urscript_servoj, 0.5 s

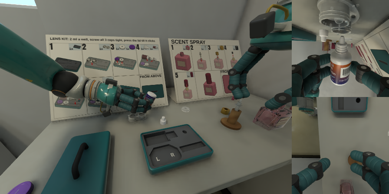R joints 102 100 -87 142 96 -75 60, 313 -289 131, -1 0 -100, 100 6 -1, 32, tips 0 -25 145, 12 24 147, -12 24 147. L joints 108 35 -127 83 -127 -46 121, 467 -95 66, -13 -95 -27, 99 -14 0, 26, tips 0 22 145, 12 -21 146, -12 -21 146. Torso joints 445. Base. Head -14 26. Camera 194 -23 216, 87 -22 -44, -25 -97 0
servoj([1.7859, 1.7427, -1.5180, 2.4739, 1.6838, -1.3095, 1.0446]) # right
rq_move(190) # right
set_thumb([0.000, -0.025, 0.145]) # right
set_index([0.012, 0.024, 0.147]) # right
set_middle([-0.012, 0.024, 0.147]) # right
servoj([1.8768, 0.6035, -2.2207, 1.4455, -2.2152, -0.8017, 2.1182]) # left
rq_move(203) # left
set_thumb([0.000, 0.022, 0.145]) # left
set_index([0.012, -0.021, 0.146]) # left
set_middle([-0.012, -0.021, 0.146]) # left
set_torso([0.445])
set_base([0.000, 0.000, 0.0000])
set_head([-0.2487, 0.4503])

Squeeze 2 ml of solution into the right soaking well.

set_thumb([0.000, -0.026, 0.146]) # right
rq_move(232) # left
set_thumb([0.000, 0.009, 0.141]) # left
set_index([0.012, -0.010, 0.143]) # left
set_middle([-0.012, -0.010, 0.143]) # left
set_head([-0.2490, 0.4485])
